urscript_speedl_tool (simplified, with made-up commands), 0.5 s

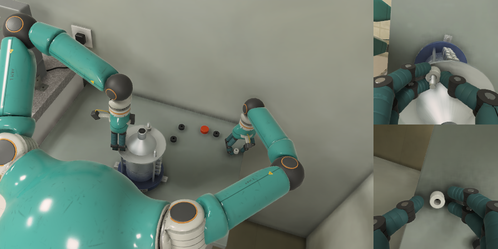R 323 981 771, 0 100 0, -99 0 -12, 30, tips 0 -24 146, 12 23 147, -12 23 147. L -110 811 631, 0 100 0, 9 0 100, 8, tips 0 13 145, 12 -14 146, -12 -12 146. Base. Camera 999, 9 74 67, 99 -12 0

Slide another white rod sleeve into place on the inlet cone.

right: speedl(in_tool([0.000, 0.000, 0.000, 0.00, 0.00, 0.00]), a=5)
right: rq_move(233)
right: set_thumb([0.000, 0.016, 0.000])
right: set_index([0.000, -0.015, 0.000])
right: set_middle([0.000, -0.016, 0.000])
left: speedl(in_tool([0.000, 0.000, 0.000, 0.00, 0.00, 0.00]), a=5)
left: rq_move(214)
left: set_thumb([0.000, 0.028, 0.005])
left: set_index([0.000, -0.024, 0.003])
left: set_middle([0.000, -0.025, 0.004])
set_base([0.000, 0.000, 0.000])
